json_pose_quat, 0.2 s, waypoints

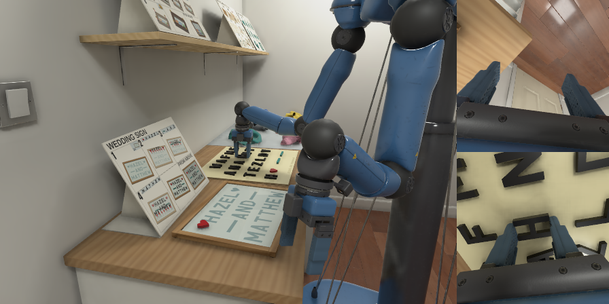R 452 -479 31, 0 0 -100, -96 29 0, 49. L 374 435 108, 17 12 -98, -30 95 6, 94. Base. Camera 501 944 463, 1 -96 -28, -100 -1 -2
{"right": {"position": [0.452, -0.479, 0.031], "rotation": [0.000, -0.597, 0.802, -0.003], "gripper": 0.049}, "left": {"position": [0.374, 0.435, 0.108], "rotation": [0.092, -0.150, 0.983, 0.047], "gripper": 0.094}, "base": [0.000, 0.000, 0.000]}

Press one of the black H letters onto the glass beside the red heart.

{"right": {"position": [0.455, -0.460, 0.045], "rotation": [0.000, -0.597, 0.803, -0.002], "gripper": 0.039}}
